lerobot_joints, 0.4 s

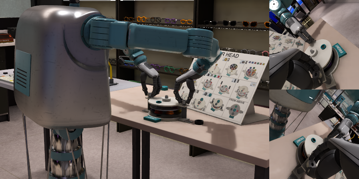R joints 89 41 -99 85 123 -66 -80, 459 -158 949, 0 -1 -100, -37 93 -1, 18, tips 15 31 124, 24 63 124, 7 64 125. L joints 96 34 -110 115 63 -38 29, 417 33 948, 0 1 -100, -44 90 0, 18, tips 15 -31 124, 24 -64 126, 6 -64 125. Torso joints 342. Base. Camera -569 -1442 1340, 51 83 -21, 85 -52 0
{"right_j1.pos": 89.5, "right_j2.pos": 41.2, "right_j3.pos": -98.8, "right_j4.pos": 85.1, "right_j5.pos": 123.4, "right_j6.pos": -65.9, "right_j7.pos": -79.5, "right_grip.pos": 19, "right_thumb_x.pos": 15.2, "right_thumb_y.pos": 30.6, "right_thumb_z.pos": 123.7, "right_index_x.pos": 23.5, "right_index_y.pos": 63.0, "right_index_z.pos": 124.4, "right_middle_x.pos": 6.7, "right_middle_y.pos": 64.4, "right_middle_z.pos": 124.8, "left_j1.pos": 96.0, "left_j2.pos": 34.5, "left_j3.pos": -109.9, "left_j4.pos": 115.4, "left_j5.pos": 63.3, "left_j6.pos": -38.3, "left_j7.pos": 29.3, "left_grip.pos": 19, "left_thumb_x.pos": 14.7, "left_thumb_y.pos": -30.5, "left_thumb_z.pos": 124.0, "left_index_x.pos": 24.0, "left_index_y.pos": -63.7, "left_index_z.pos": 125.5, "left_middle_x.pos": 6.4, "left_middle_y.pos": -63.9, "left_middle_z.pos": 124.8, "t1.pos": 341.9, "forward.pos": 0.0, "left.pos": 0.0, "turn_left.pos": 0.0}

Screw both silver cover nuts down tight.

{"right_j1.pos": 93.8, "right_j2.pos": 49.3, "right_j3.pos": -105.5, "right_j4.pos": 99.6, "right_j5.pos": 112.5, "right_j6.pos": -44.5, "right_j7.pos": -46.3, "right_grip.pos": 4, "right_thumb_x.pos": 16.5, "right_thumb_y.pos": 44.8, "right_thumb_z.pos": 119.6, "right_index_x.pos": 22.5, "right_index_y.pos": 57.6, "right_index_z.pos": 122.7, "right_middle_x.pos": 6.4, "right_middle_y.pos": 57.4, "right_middle_z.pos": 122.3, "left_j1.pos": 96.2, "left_j2.pos": 31.7, "left_j3.pos": -109.2, "left_j4.pos": 102.5, "left_j5.pos": 106.5, "left_j6.pos": -38.1, "left_j7.pos": -33.4, "left_grip.pos": 3, "left_thumb_x.pos": 16.6, "left_thumb_y.pos": -40.4, "left_thumb_z.pos": 121.0, "left_index_x.pos": 23.0, "left_index_y.pos": -57.9, "left_index_z.pos": 123.7, "left_middle_x.pos": 6.4, "left_middle_y.pos": -59.4, "left_middle_z.pos": 123.1, "t1.pos": 341.4, "forward.pos": 0.0, "left.pos": 0.1, "turn_left.pos": 0.0}
